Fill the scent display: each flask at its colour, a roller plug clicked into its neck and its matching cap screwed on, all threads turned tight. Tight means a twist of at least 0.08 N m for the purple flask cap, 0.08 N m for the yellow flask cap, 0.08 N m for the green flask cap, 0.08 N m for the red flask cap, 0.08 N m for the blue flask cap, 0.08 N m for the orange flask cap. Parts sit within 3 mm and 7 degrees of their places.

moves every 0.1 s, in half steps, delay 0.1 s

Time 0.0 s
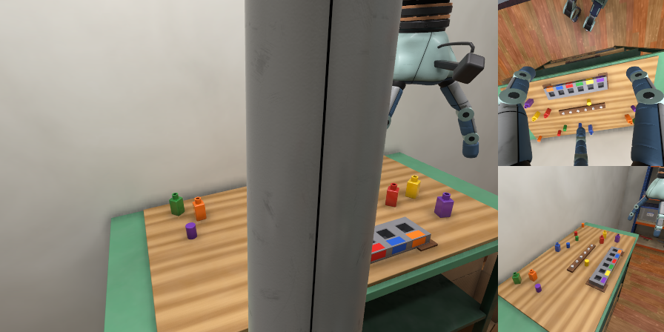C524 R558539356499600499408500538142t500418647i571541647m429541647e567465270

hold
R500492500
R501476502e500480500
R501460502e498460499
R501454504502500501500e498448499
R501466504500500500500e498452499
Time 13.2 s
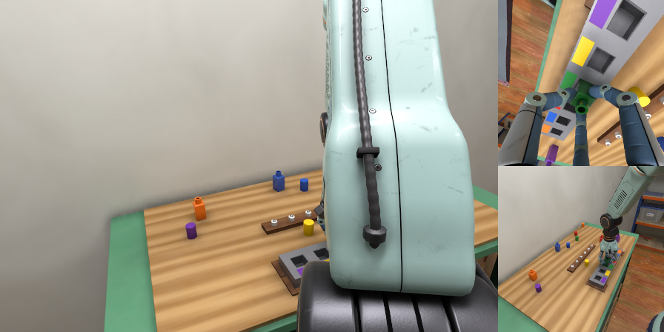C524 R553608394510600500473502596027t500483645i520512646m480512646e534476344

R501512498
R501510498
R500510500
R500510500
R499512498i477494489
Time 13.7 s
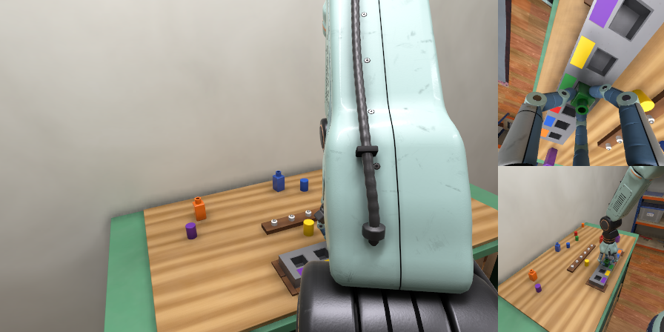C524 R553611394510600500473502596027t500483645i520511646m480512646e535477346

R500500500
hold
R500500500
hold
hold
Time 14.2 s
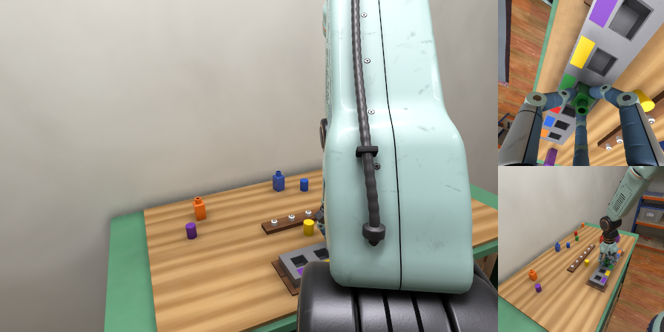C524 R553610394510600500473502596027t500483645i519512646m479512646e535477346

hold
R501500498t500505498i484494493m517494493
Rt500502499i495499498m505498498
R501498498t500499500i501501500m499501500
R501496498t500497500i503502500m497502500
R500492500t500493500i504502500m496502500
R500484500t500485501i511506500m490505500
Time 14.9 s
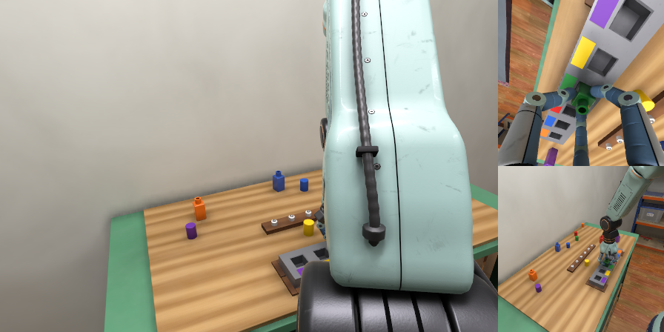C524 R553610393510600500473503596032t500481645i522513646m477514647e535476345

R495464503t500486501i509504500m492504500
R485448508i505503500m495502500
R450452527501498502500t500496501m499500500
R415466547501496504500i500500501
R395482558499496504500
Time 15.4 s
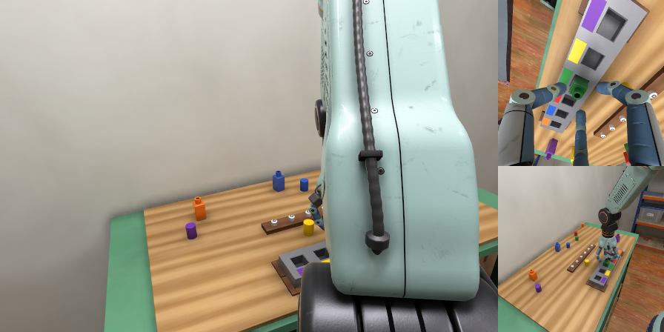C524 R546599397509600501472501596054t500466646i530518646m469518647e529472341

R387494562499496504500
R388500560
R388502560501496504500
R390500561501496504500
R390500561501496504500
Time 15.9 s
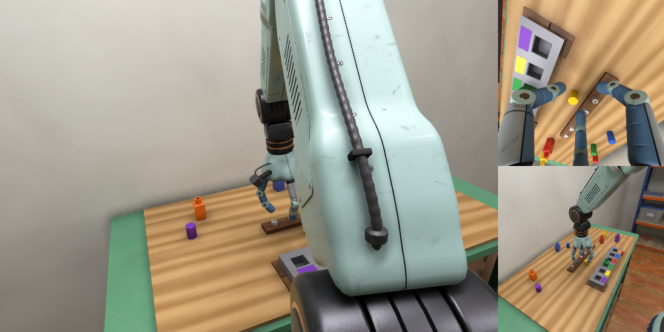C524 R516598414506600500468502595054t500465647i531518647m469517647e516480349

R390500561501496504500
R390500561500496506500
R390500561
R390502561501496504500
R390502559503496505500
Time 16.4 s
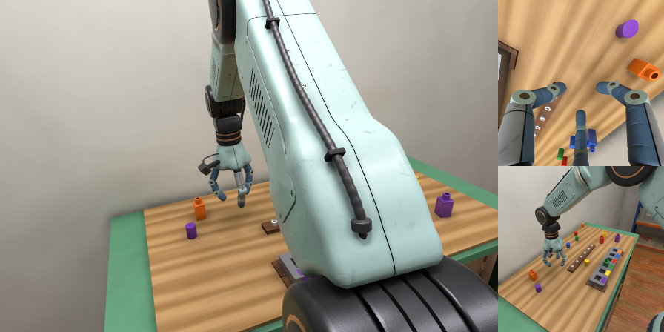C524 R485598431503600500466501594054t500465647i531518647m469517647e503495359

R395504558503496505500
R415508547501496504500
R440514534
R469508518
hold
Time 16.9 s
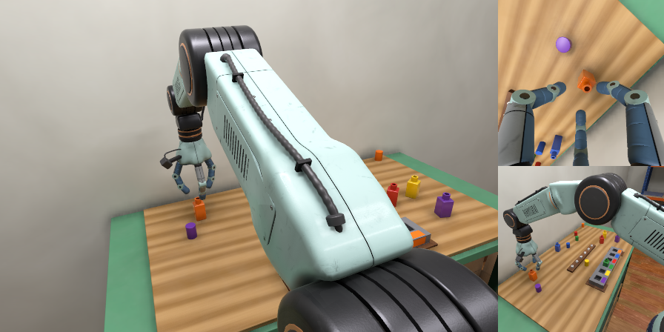C524 R463600443501600500463501593054t500465647i531518647m469517647e493512366

R499500502
hold
hold
R502524499500498500500t500505500i495497500m504498500
R503548497500496500500
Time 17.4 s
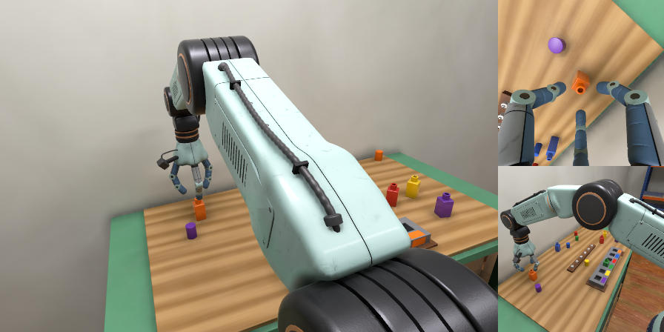C524 R462600443500600500463500593054t500465647i530518647m469517647e493513366

R502552499t500505500i495497500m504498500
R500540500t500505500i495497500m504498500
R500524500t500505500i495497500m504498500
R500510500t500505500i495497500m504498500
Rt500505500i495497500m504498500
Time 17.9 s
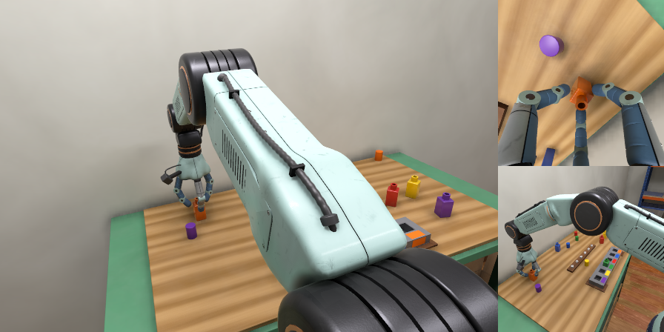C524 R463611443500600500461500592038t500474647i523513647m475514647e493517368

Rt500505500i495497500m504498500
Rt500505500i499499500m501500500
R500502500t500505500i500500499m500501500
Rt500504498i493496497m506497498
Rt500509496i484491493m515491494
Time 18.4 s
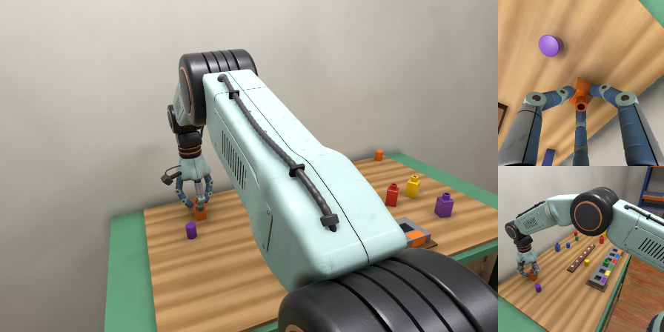C524 R463611443500600500461500592031t500480647i521512647m477514647e493517368

Rt500513493i477488488m522487489
Rt500514493m522488488
hold
Rm522490489
R500496500i478491488
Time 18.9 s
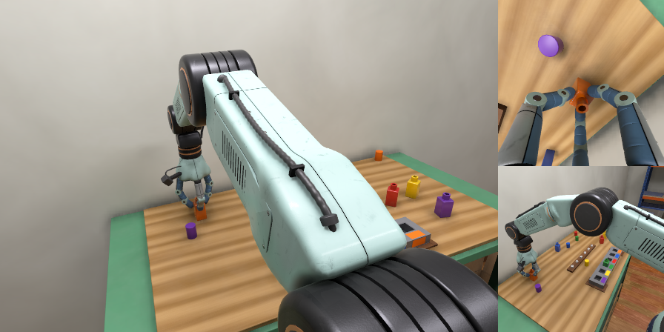C524 R463611443500600500461500592026t500482646i519509646m478511646e493517368

R502476499
R511452497
R541440489
R572444482
R595462477499502502500t500510495m523492489
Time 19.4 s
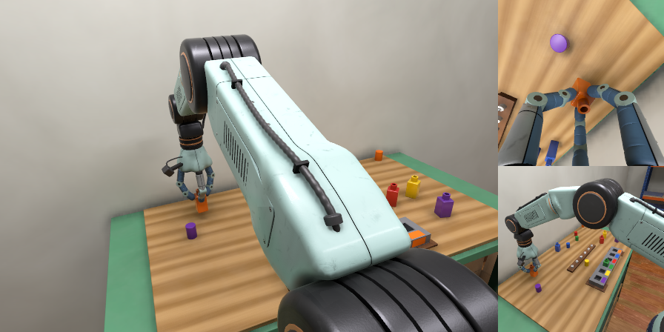C524 R469601441500600501461500592025t500484645i518509646m478510646e498505364

R602484473
R607494472i477492489
R609498472
R609500472499502498500
R609500472
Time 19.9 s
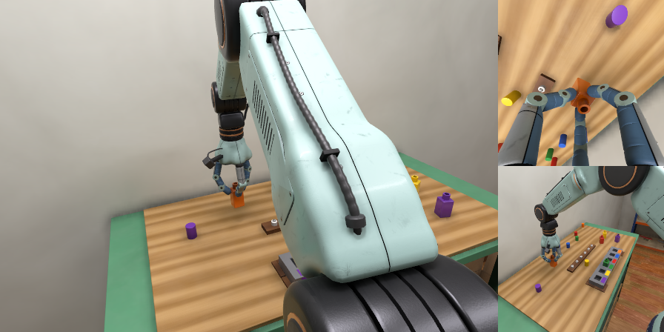C524 R497598434499600501462499593025t500484645i518509646m478511646e512491359

R608500474i476493488m524493488
R606500474
R607500472500502500500
R607498472i477494488m523493489
R609500472499502498500
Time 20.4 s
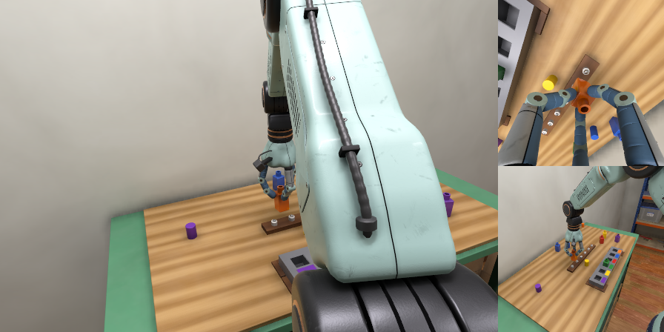C524 R526598426499600501464499593025t500484645i518509646m479511646e526485355

R609500472
R609500472
R607500472500502500500t500508496m524494489
R606500474
R609500472
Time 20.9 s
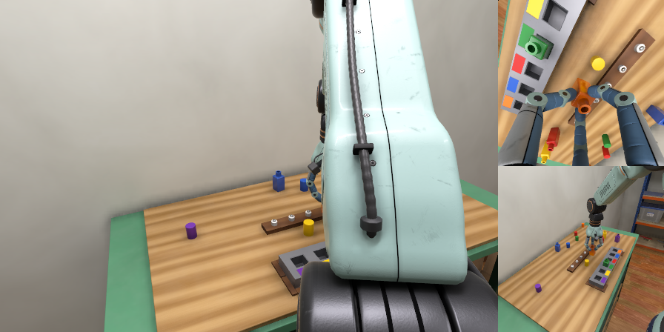C524 R555598419499600501465499594025t500484645i518510646m479511646e540483351

R607500472499502498500i476494488
R607500472
R607502472
R602506475500502500500t500507497
R577514482m524494488
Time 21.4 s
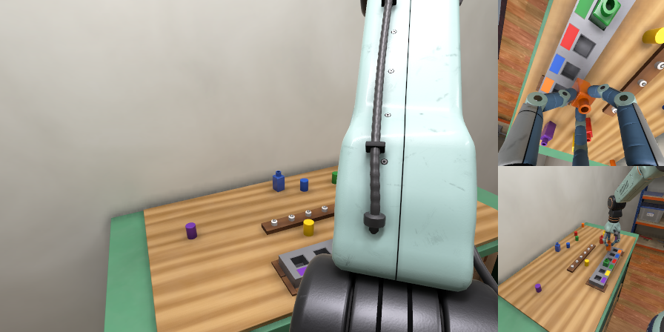C524 R585599411499600500466500594025t500484645i518510646m479511646e554485349

R550522488
R523516494
Ri475495488
hold
Rt500506497m525494488
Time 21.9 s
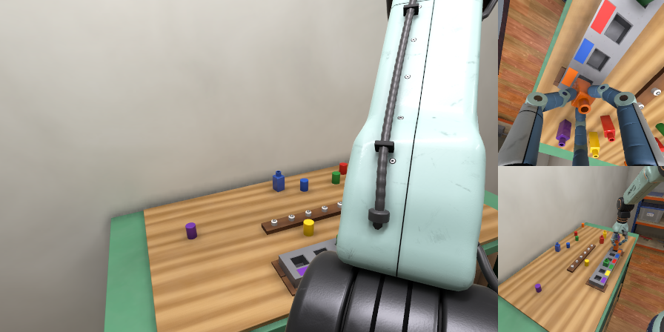C524 R594602409499600500466499594025t500484645i518510646m479512646e558487349

R498500499502500499500
R499502498512504502500
R499506496519508506500
R499508496513508504500m525495488
R501508498t500505498
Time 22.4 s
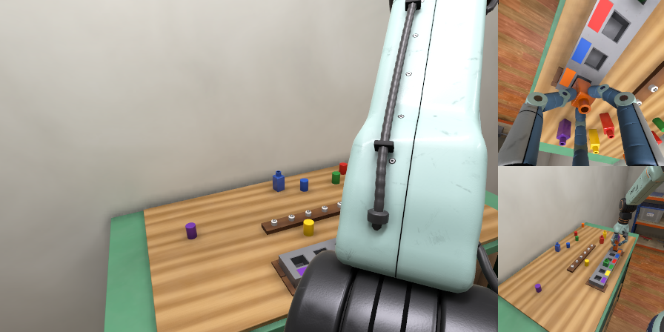C524 R594603408498600509470490595025t500484645i518510646m479512646e558485347

R500510500
R500512500
R500512500
R500510500i475495487
R500510500
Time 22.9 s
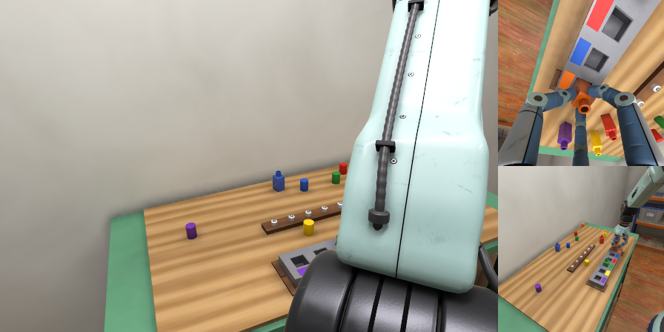C524 R594606408498599510471490595025t500484645i518510646m479512646e559486348

R500510500m526495488
R500510500t500504498
R500510500
R500510500i474496487
R500510500
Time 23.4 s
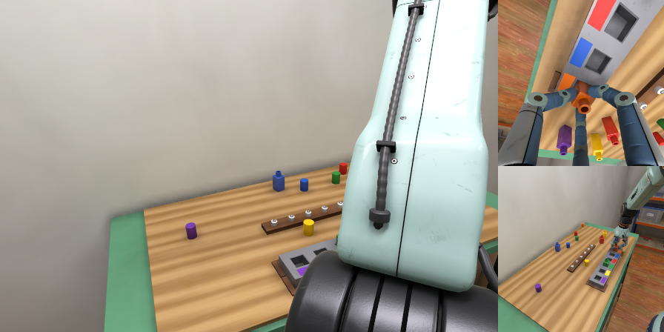C524 R594609408498599510471490595025t500484645i518510646m479512646e559488349

R500510500
R500510500
R500512500
R500514500
R500500500
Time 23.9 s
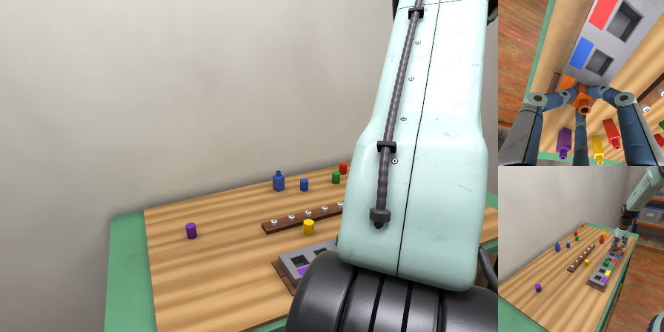C524 R594610408498599510471489595025t500484645i518510646m479512646e560489350

R500500500500500500500
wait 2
Ri475495488
hold
Rt500502499i484494493m516494493
R498500499t500501500i496499499m504499499
R498498499t500499500i501501500m499501500
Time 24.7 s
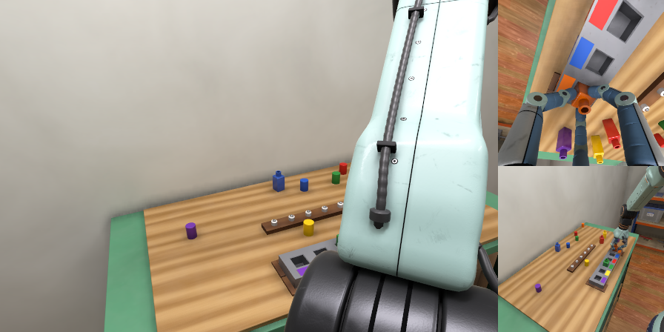C524 R594610408498599511471489595025t500484645i519510646m478512646e560488349

R500498500t500497500i503503500m497502500
R500496500t500491500i505504500m495504500
R500490500t500484501i511508500m489507500
R500478500500498500500t500486501i509506500m492506500
R498460501500494500500t500491501m497502500
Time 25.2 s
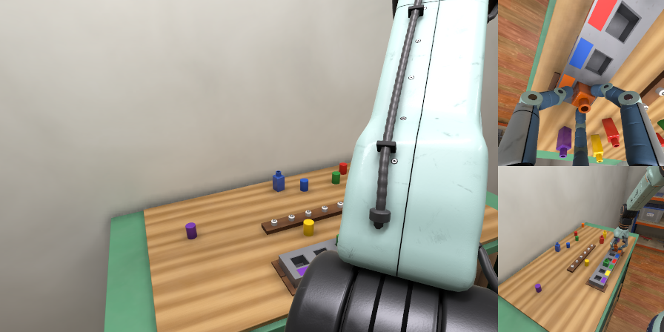C524 R594608408498599511471489595046t500472646i526515647m470517647e559487348

R481446507500488500500t500496501
R441448522501474498500m502499500
R402462533501460496500
R383482540501456496500
R380494543501456496500
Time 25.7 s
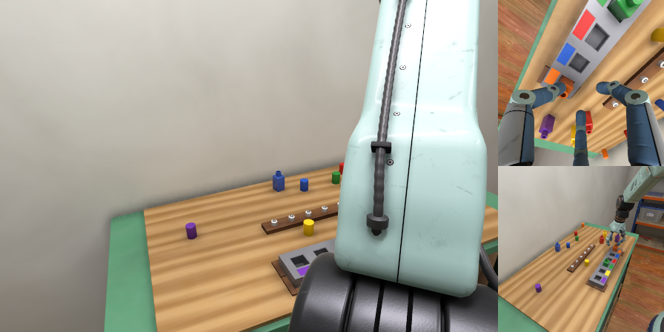C524 R579597414497599511450489586054t500465647i530518646m469518647e548480346

R380500543501456496500
R380500543501456496500
R380500543501456496500
R381500541501456496500
R383500542503456497500
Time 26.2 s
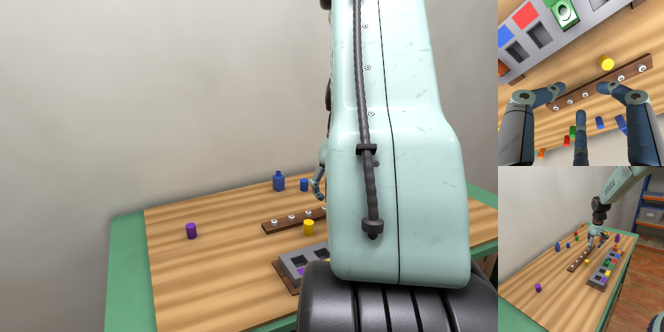C524 R546596425498599510419492558054t500465647i530518646m470518647e533482351

R381500541503454497500
R381500541502456499500
R381500541501456498500
R381500541501456496500
R383500542503456497500
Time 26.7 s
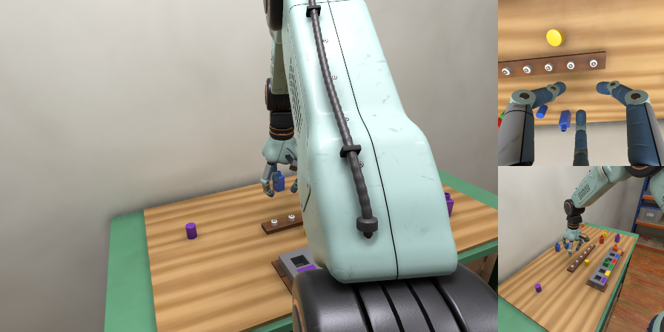C524 R514596437497599510402495519054t500465647i530518646m470518647e518489358

R380500543503456497500
R380500543503456497500
R380500543503456497500
R381500541503456497500
R383502540503456497500
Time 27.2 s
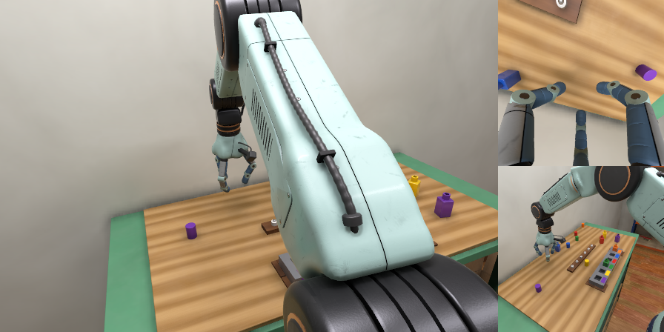C524 R481596448496599511403499477054t500465647i530518646m470518647e503503365

R390504538503458497500
R411510531502468499500
R439512523502478499500
R471506512502488501500
hold
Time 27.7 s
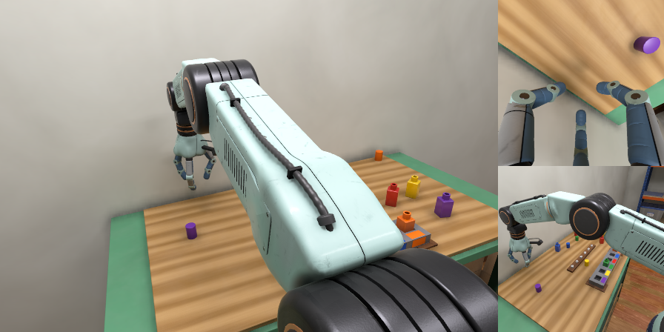C524 R458598456496599510414502449054t500465647i530518646m470518647e492524370

hold
hold
hold
hold
B500499500
B500495500
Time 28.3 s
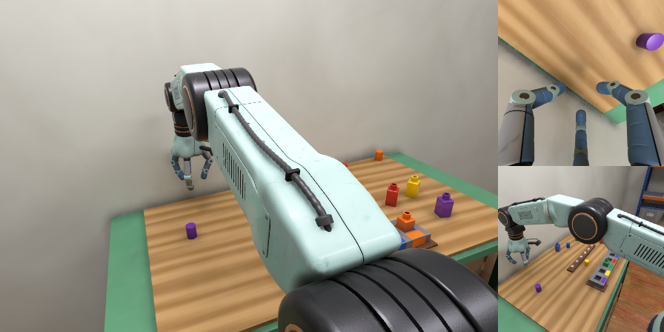C524 R458598457495599511414501448054t500465647i530518646m470518647e493524370

B500491500
B500486500
B500482500
B500478500
B500475500
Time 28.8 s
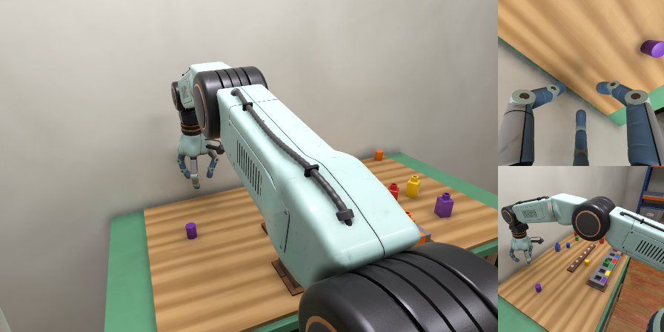C524 R464598459495599511414501448054t500465647i530518646m470518647e500524372

B500471499
B500469499
B500466500
B500465500
B500463500
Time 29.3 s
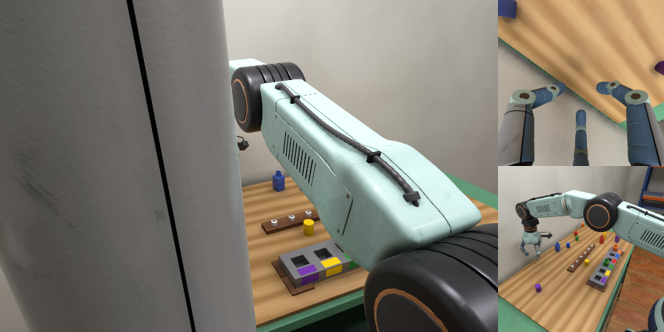C524 R480598464495599511414501448054t500465647i530518646m470518647e517524378

B500463500
B500463500
B499463499
B499463499
B500464500
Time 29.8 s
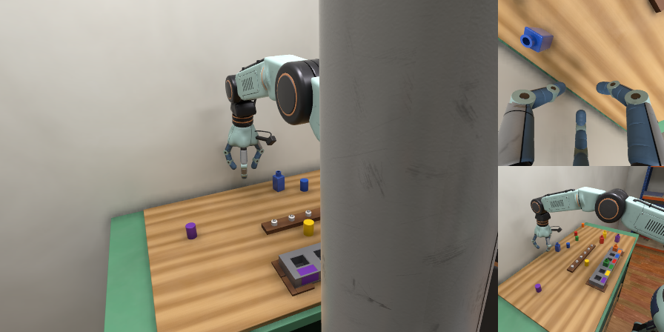C524 R500598471495599511414501449054t500465647i530518646m470518647e536524385

B500466500
B500469500
B500471500
B500475500
B500478499
